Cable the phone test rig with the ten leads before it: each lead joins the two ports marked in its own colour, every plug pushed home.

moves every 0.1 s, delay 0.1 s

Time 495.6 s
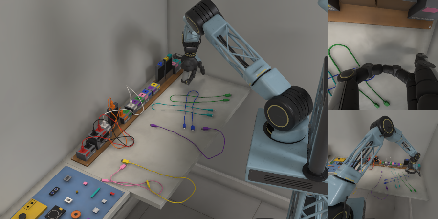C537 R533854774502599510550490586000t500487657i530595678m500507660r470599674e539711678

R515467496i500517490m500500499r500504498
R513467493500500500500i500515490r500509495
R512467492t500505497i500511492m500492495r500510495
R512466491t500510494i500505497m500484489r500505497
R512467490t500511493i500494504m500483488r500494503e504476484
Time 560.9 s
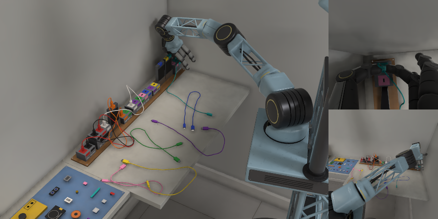C537 R513849818523592533579502439004t500486656i530594677m500513661r470594676e571757710

R500512500
R500513499
R500514499
R500514500
hold
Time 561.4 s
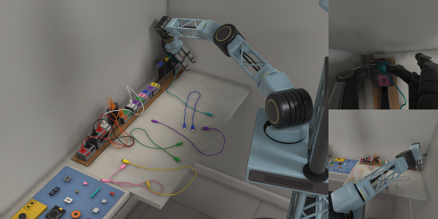C537 R512851817523592533579502439004t500486656i530594677m500513660r470594676e571759710

hold
hold
R500506500
hold
hold
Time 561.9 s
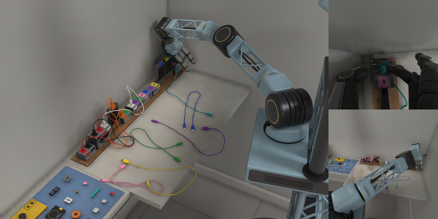C537 R512851817523592533579502439004t500486656i530594677m500512659r470594676e570759710

hold
R500505500
R500503500
R500500500t500519488i500501499m500467477r500501500
Rt500513492i500508496m500476484r500508496
Rt500502498i500519490m500493495r500520489
Rt500493501i500520488m500506500r500522487
